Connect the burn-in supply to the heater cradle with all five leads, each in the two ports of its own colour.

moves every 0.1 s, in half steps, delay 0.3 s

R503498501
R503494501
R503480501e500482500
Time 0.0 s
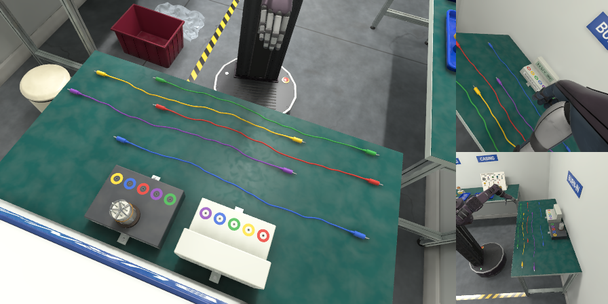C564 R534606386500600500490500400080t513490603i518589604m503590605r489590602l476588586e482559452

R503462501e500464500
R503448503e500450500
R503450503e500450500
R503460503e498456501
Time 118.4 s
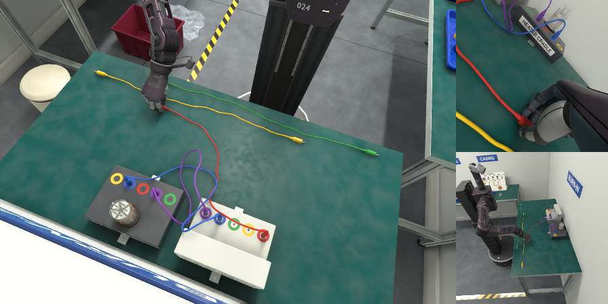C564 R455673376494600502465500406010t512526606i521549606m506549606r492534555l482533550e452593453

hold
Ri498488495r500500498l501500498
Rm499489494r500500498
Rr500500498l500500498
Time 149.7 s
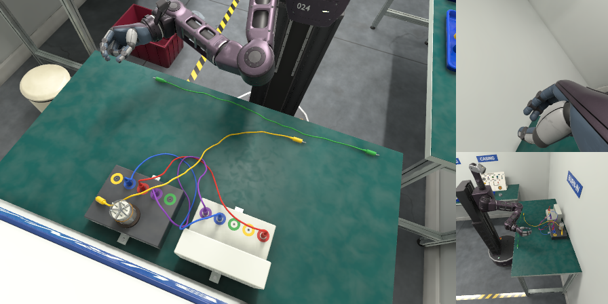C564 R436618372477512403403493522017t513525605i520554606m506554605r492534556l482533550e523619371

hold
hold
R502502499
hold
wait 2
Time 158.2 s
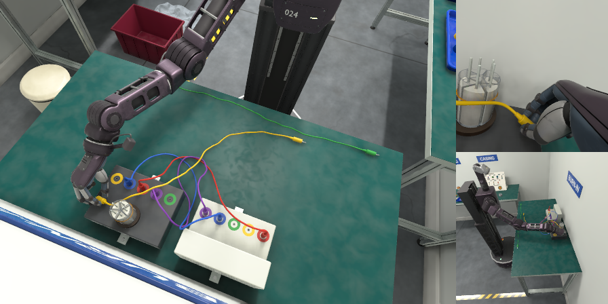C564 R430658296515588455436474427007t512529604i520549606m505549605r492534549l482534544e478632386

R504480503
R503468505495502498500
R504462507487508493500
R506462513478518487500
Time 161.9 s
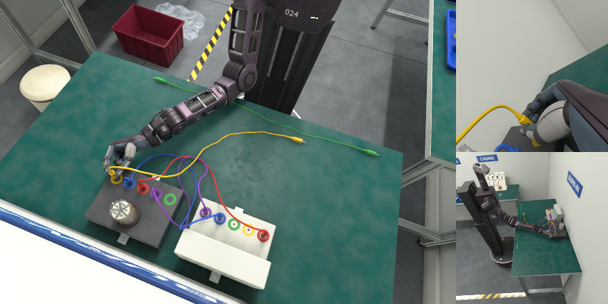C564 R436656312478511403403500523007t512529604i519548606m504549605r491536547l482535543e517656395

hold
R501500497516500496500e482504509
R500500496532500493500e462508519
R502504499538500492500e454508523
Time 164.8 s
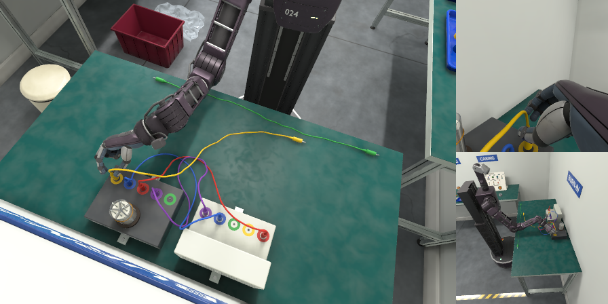C564 R436651311467568434406471517016t513525605i519554605m505554606r491534555l482533548e493651397

Rt499505500i500493500m500494500
Rt499505500i500493500
R501500502t499500499i500492498m500499499
Rt500507498i499495498m500495498
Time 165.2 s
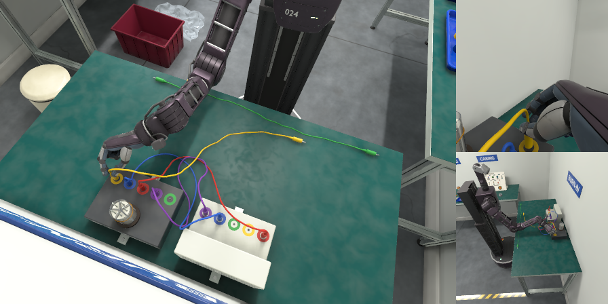C564 R436651311467568434406471517003t513532605i520548606m505546606r491534555l482533550e493651397

R502506499t501516495i497492497m500491496r500500499l501500499
R502510499t502524490i496490496m499488494r500500497l501500498
R503518496t502524490m499487493
R503526496t502525488i497488495m498486492l500500498
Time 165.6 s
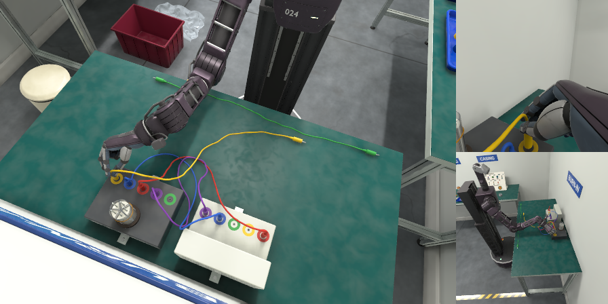C564 R436651311467568434406471517000t513532605i521542605m505545606r491534555l482533550e493651397

R503534496r500500498l500500498
R504538496r500500498
R504538494i495492496r500500498l500500498
Rr500500498
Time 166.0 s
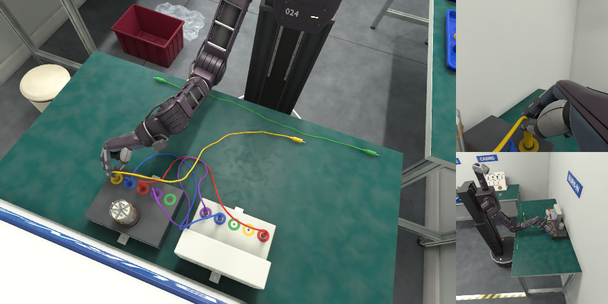C564 R436653311467567434406470517000t516535605i522540605m504545606r492534552l482533547e494652398

R501532493503500496500
Rt499521490r500501498l500501498
hold
R498528492t499519492m498484493r500501498
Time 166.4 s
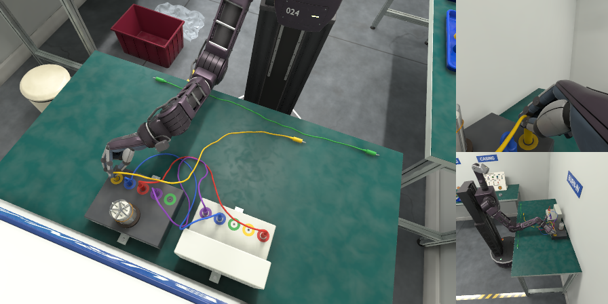C564 R436654311466566433406470517000t516537604i523541605m506547607r492534550l482533545e494652398

R497516495t498515494i495492497m498486494l500501499
R496502497t498512495i495493497m498487495r500501499
R495494498t498510496i496494498m499488495
R496490500t498509497m500489496r500501499
R497490499t499509497i498495498m501491496
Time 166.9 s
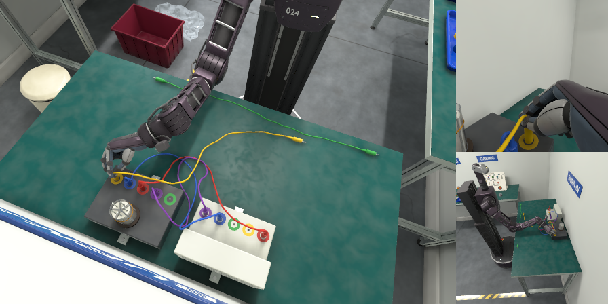C564 R436654311466567433406470517000t516538604i522542606m505548607r492535548l482535543e494652398

R499488498t499509496
R502490499t499510497
Rm499493497r500500501
Ri500498499l501500501
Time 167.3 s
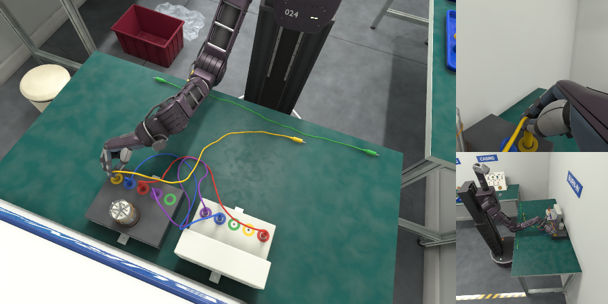C564 R436653311468568434406471517000t514534605i520541605m505545607r492536547l482535543e494652397

Rt500509497i500499500m499495498r500500502l501499502
Rt500510497
Rm500495498r500499502l500499502
hold
R504494503
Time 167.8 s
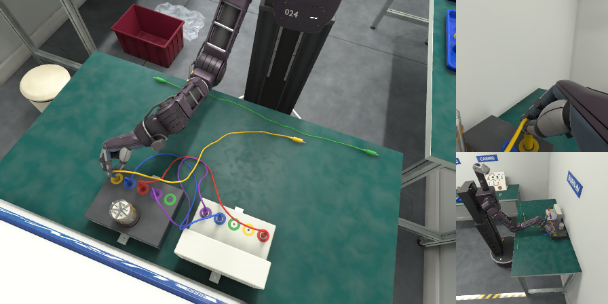C564 R435652311467568434406471517000t513532606i520540605m505544607r492536549l482535544e494651397

hold
hold
hold
R503498501t501509498i500499500m499496498r500500501l500500501
R503500501t501502498i501505500m500501498r500500502l501499502
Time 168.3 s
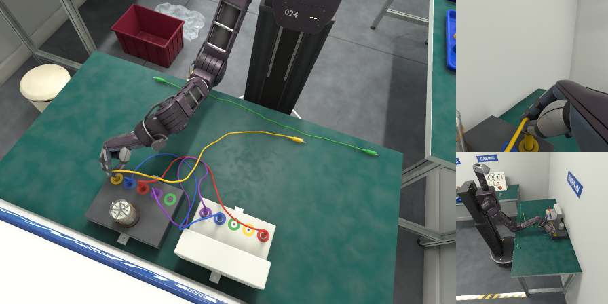C564 R436652311467568434406471517000t512532606i520540605m506544607r492535550l482534546e494651397

Rt500496499i501512501m500508499r500498503l500499503
R504498503t500493499i501513501m500509499r500498503l500499503
R504492509t500492499i500510500m500509499l500500503
R507484514t500495500m500504500r500500502
R512472523
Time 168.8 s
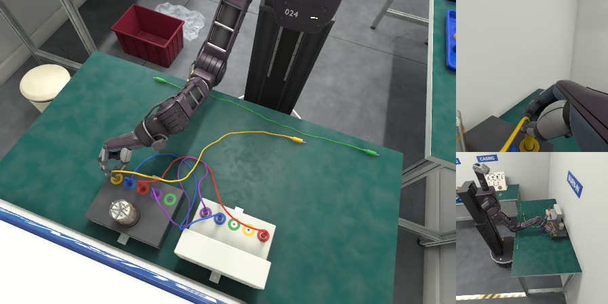C564 R436652311467568434406471517004t513531605i520547605m506548606r492534553l482533548e494651397

R516460532e495508516
R520442539r500501501e492506515
R521426541e493502508
R519418538e510498488
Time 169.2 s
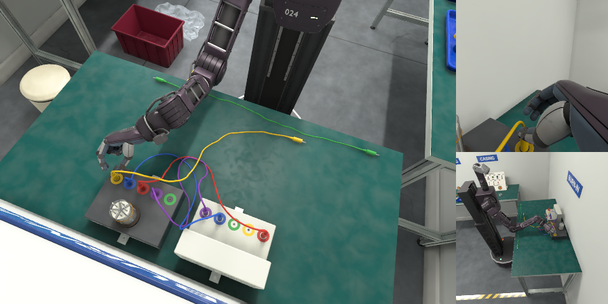C564 R437649314467568434406471517017t512524605i520554605m505554606r492533555l482533550e494652398

R514422531e515494477
R510436524
R506450517
R504472509
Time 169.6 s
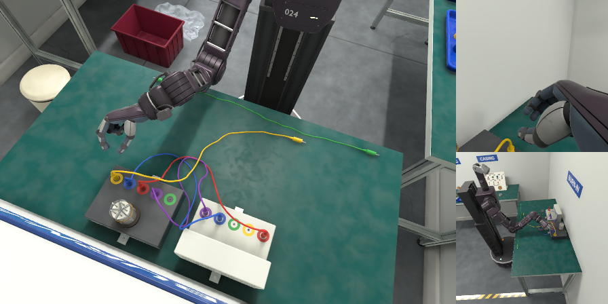C564 R440635321468568434406471517017t513524605i520554605m505554606r492534556l482533550e493653400

hold
hold
R503498501
hold
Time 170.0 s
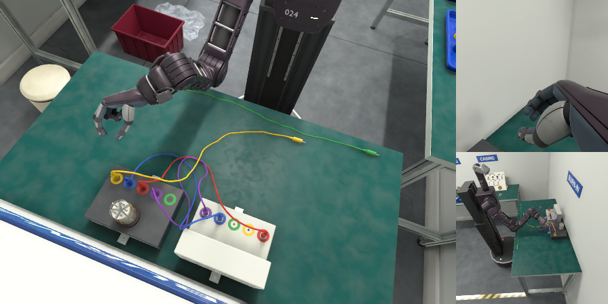C564 R441627324468568434406471517017t513524605i520554605m505554606r492534556l482533550e495651396

R503498501 B498504500
B493514500
B486528500
B480541500
B476549500
B474553500
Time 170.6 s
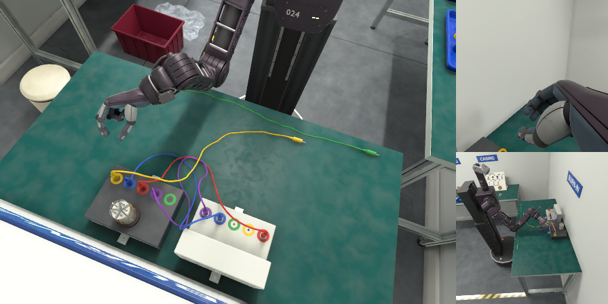C564 R444628324468568434406472517017t513524605i520554605m505554606r492534556l482533550e497651397

B475549500
B479542500
B485530500
B493516500
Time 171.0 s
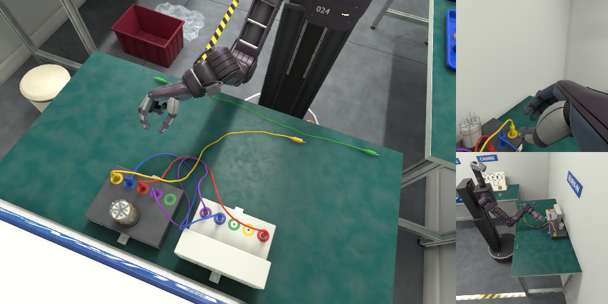C564 R470627330467568434406471517017t513524605i520554605m505554606r492534556l482533550e523651403

hold
hold
hold
hold
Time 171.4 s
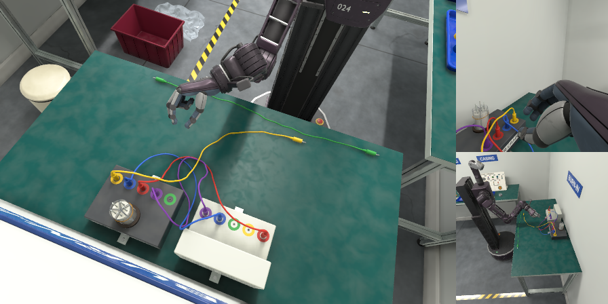C564 R479626333467567434406471517017t513524605i520554605m505554606r492534556l482533550e532651405

hold
hold
hold
hold
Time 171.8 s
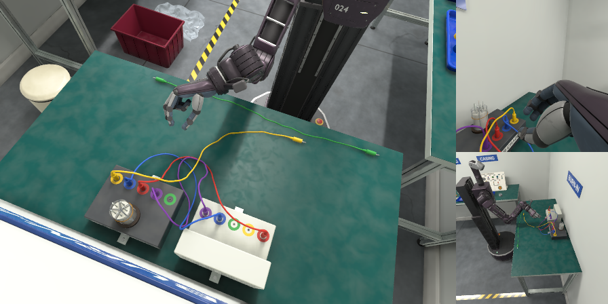C564 R478627332467568434406471517017t513524605i520554605m505554606r492534556l482533550e531651405

R504496500
R506484495498496505500
R513466487497492513500e485492496
R521446478496488520500e473486496
R529426472496484527500e465478493
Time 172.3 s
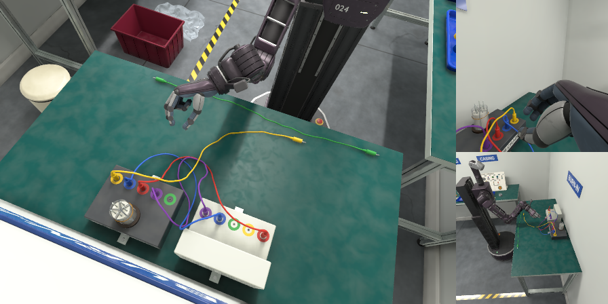C564 R478627332467568434406471517017t513524605i520554605m505554606r492534556l482533550e531651405

R541410466495478534500e458472492
R553396462494474541500e449466492
R569392463497470548500e441458494
R580396464500468554500e436452497
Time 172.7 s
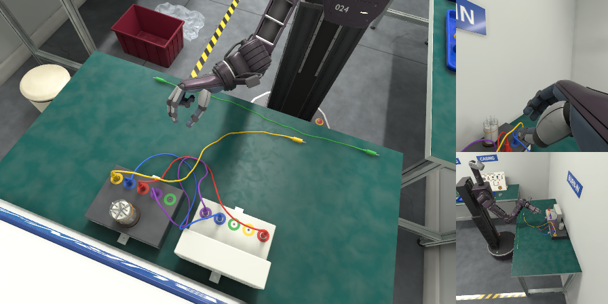C564 R482616327464561430410458510017t513524605i520554605m505554606r492534556l482533550e528649404

R592404469503464559500e431446501
R601420474505464563500e425440506
R605440481509462567500e422432515
R600470490516464568500e421426522
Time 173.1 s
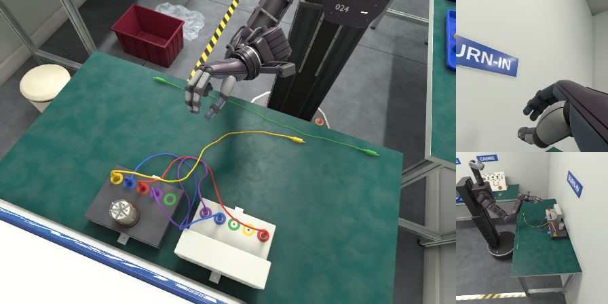C564 R495596320461549422427432494017t513524605i520554605m505554606r492534556l482533550e517641402

R591498499523466567500e421420531
R581528506527466563500e427420537
R584550507530462546500e439418531
R609562503535452516500e462418505
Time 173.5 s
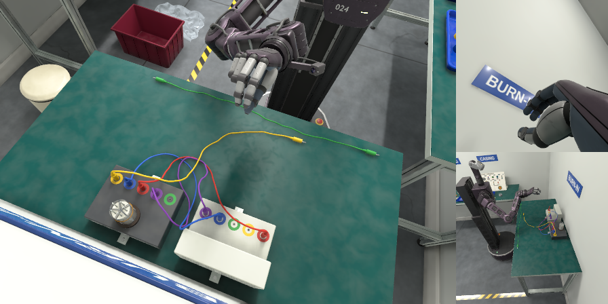C564 R513586316461538416466409475017t513524605i520554605m505554606r492534556l482533550e504629403

R647562502541444484500e485416474
R668558509548444462500e504412451
R665560525554452457500e516404443
R641566543560464463500e516402452
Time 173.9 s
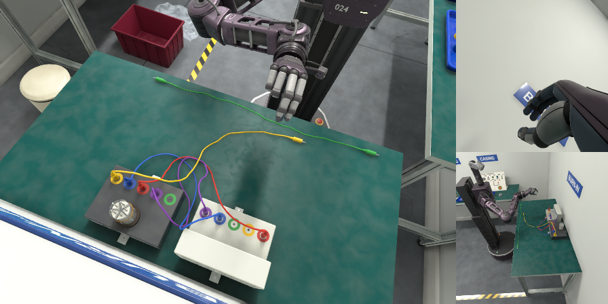C564 R531595317474546415497412453017t513524605i520554605m505554606r492534556l482533550e492614408

R608572560563476473500e520400459
R574572568564488481500
R540570571562500489500e521396483
R514564572557510494500e522386491
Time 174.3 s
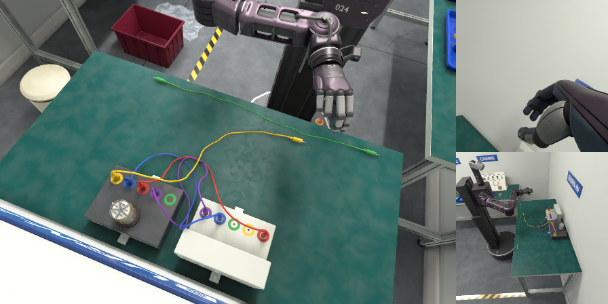C564 R561608323511575435494435424017t513524605i520554605m505554606r492534556l482533550e495597398

R488556569554522500500e521384498
R474548564548528503500e523412502
R463538559541530506500e520424508
R459528552533530508500e516436510
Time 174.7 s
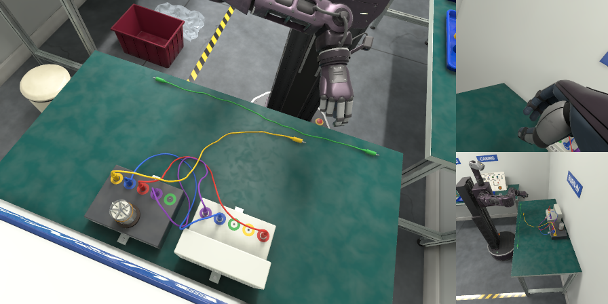C564 R568622337518593467489468406017t513524605i520554605m505554606r492534556l482533550e498579394

R459520548528528506500e515444512
R465514538521526507500e513454509
R471508528514520506500e512464510
R480504519509514504500e508476507
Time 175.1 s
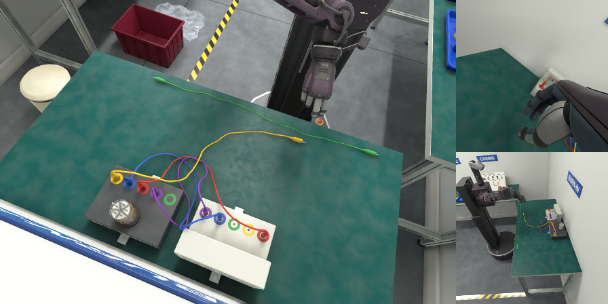C564 R560629348510599489471492405017t513524605i520554605m505554606r492534556l482533550e502564395

R489500510505508502500
R498500505
hold
hold
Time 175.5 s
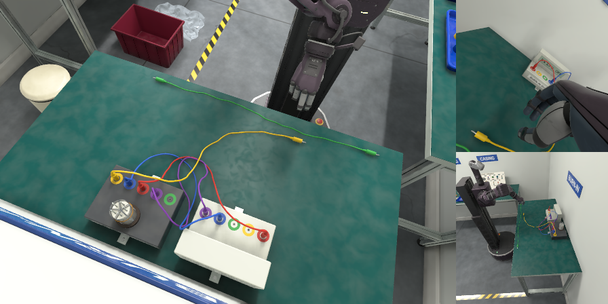C564 R555631354507600496459500409017t513524605i520554605m505554606r492534556l482533550e504557397

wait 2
R502502499
hold
R502502499
hold
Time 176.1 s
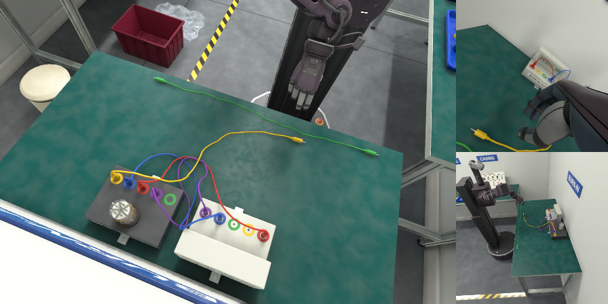C564 R554631354507600497458500409017t513524605i520554605m505554606r492534556l482533550e504556397

hold
R503516501
R503536501
R500560500
R500574500e503550470
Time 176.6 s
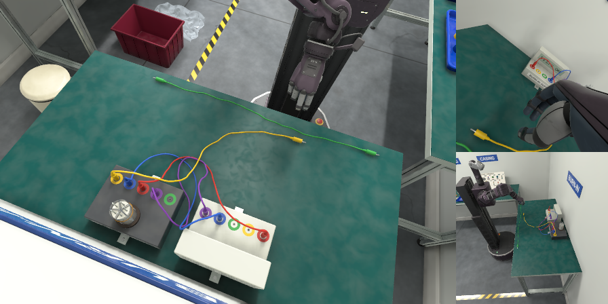C564 R554632354507600497458500409017t513524605i520554605m505554606r492534556l482533550e504557396

R501588502e507562465
R503594501e513568464
R503588501
R503574501
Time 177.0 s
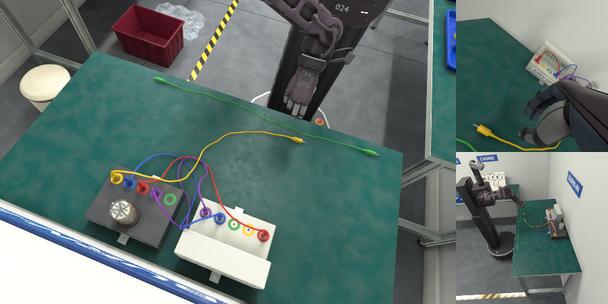C564 R554643354507600497458500409017t513524605i520554605m505554606r492534556l482533550e504564392

R501554502
R501538502
R501520502
hold
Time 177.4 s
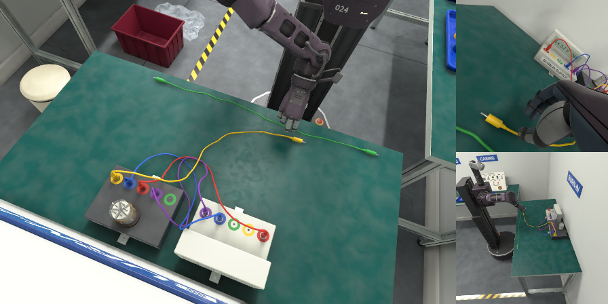C564 R554659354507600497458500409017t513524605i520554605m505554606r492534556l482533550e506576386

hold
hold
R510504497499498503500
R519508493499496503500
R529514487500492500500e523506479
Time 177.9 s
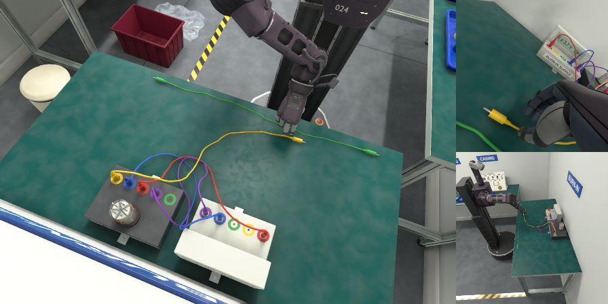C564 R554663354507600497458500409017t513524605i520554605m505554606r492534556l482533550e506581385

R535518485500490500500
R533524486500490500500
R528530488500490500500
R515532495
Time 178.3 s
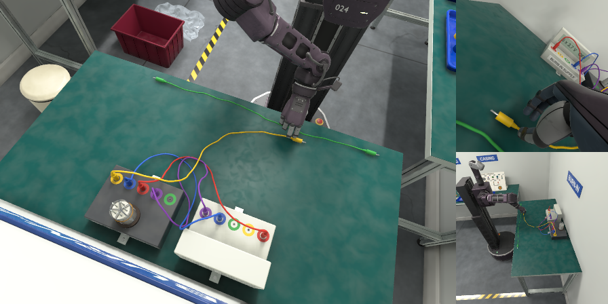C564 R557665352506600497461500408017t513524605i520554605m505554606r492534556l482533550e509582383

R506530499
R503524501
R503518501
hold
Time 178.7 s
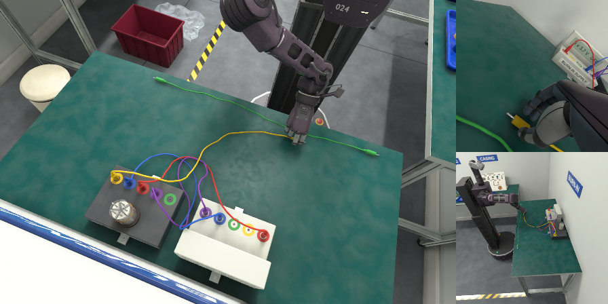C564 R562671350506600498466500406017t513524605i520554605m505554606r492534556l482533550e513587380

hold
Rt500506499i500496500m500496500
Rt500506500
Ri500496500m500495500
Rt500499500i500495500m500496500
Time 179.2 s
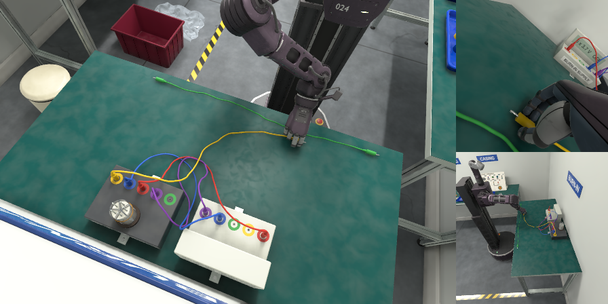C564 R562673350506600497466499406017t512524605i520554605m505554605r492534556l482533550e513589379

Rt501505498i499498499m500499499
Rt501514495i498494498m499495498r500500498l500500498
Rt503523491i498492496m499492496
Rt503524490i498490496m499490496r500500497l501500498
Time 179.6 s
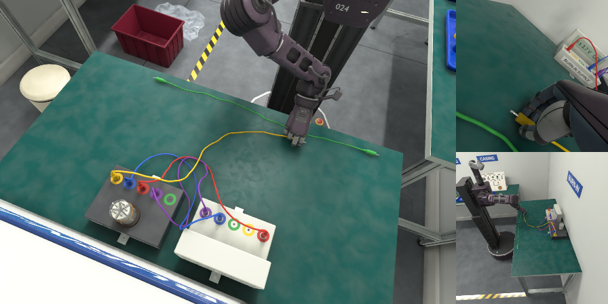C564 R562673350506600497467499406010t512528605i521550606m505551605r492534556l482533550e513589379

Ri498489496l501500498
Rr500500498
Rr500500498l500500498
Rt503521491m500490495r500500498l500500498
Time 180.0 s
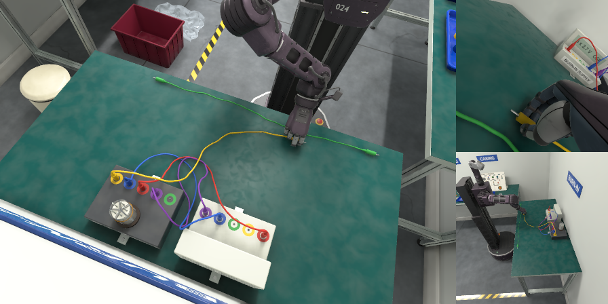C564 R562673350506600497467500406008t512530604i520550605m505550604r492534554l482533548e513589379

hold
Rr500500498l500500498
hold
hold
Rt502521491r499501498l500501499
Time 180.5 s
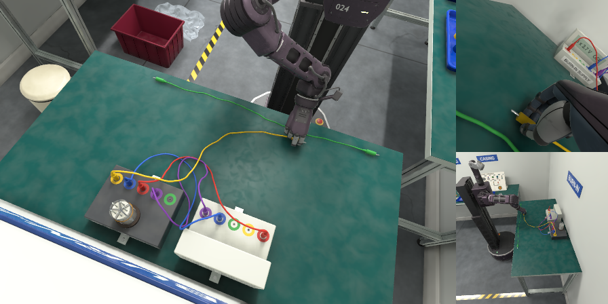C564 R562673350506600497467500406007t512530604i519550605m505550604r492534550l482533545e513589379

hold
R501502502
R501492502
R501476502e498474501
R498452501r500501499l500501499e492454506
R495432503499498503500e487440513
R484412508496494509500e485428523
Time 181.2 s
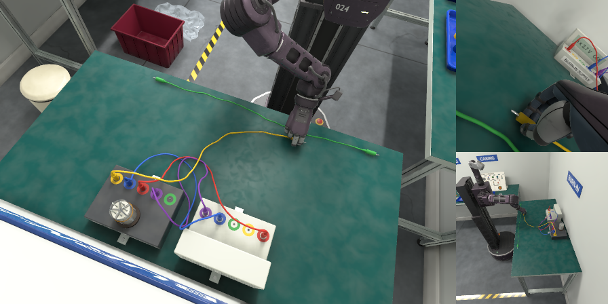C564 R562673350506600498467500406007t512530604i519550605m505550604r491534548l482534544e513589379

R473400509494488519500e484414530
R463400498488476533500e493410530
R461410480481466547500e507416523
R461428453479460556500e520432512
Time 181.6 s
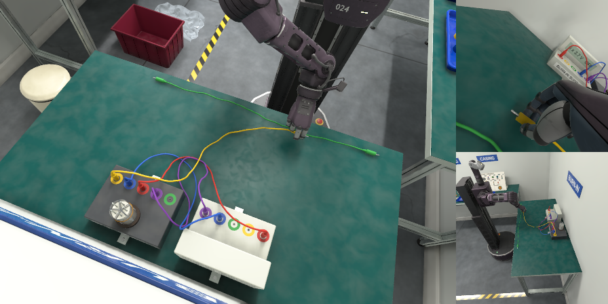C564 R560661350505600497468498405007t512530604i519550605m505550604r491535547l482535543e511578382

R463446431478460558500e526450503
R465460417477460556500
R464466411475460557500e505498497
R464468411477460556500e483524502
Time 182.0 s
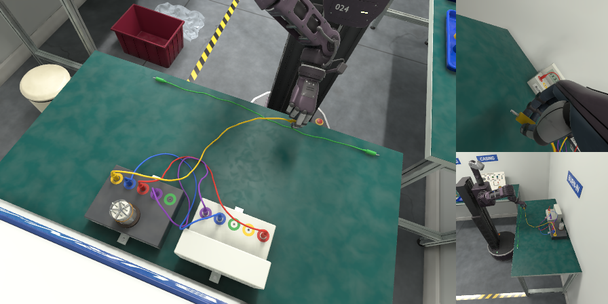C564 R552644347480597485489482402007t512530604i519550605m505550604r491535547l482535543e512563386

R464472411477460556500e465544506
R464472411477460556500e460552509
R463474409475460557500e459556512
R461472410475460557500e457554517
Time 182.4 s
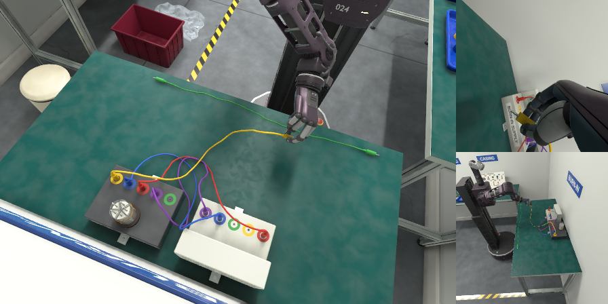C564 R544637329453580462524471407007t512530604i519550605m505550604r491535547l482535543e513561386

R459474411477458556500e460558518
R459474411477458556500e462560519
R459478409476458555500e471572513
R459496409474458556500e478590509
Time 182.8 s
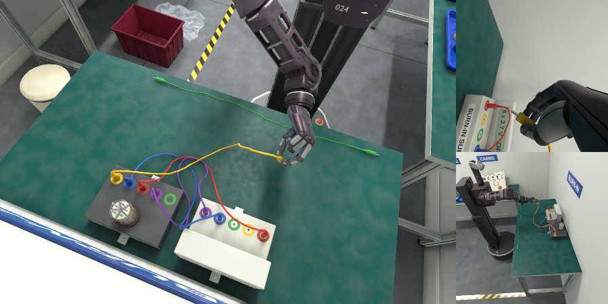C564 R536630311441553439557473422007t512530604i519550605m505550604r491535547l482535543e506570388

R455520415478462554500
R459550431486474539500
R470562450
R485560470
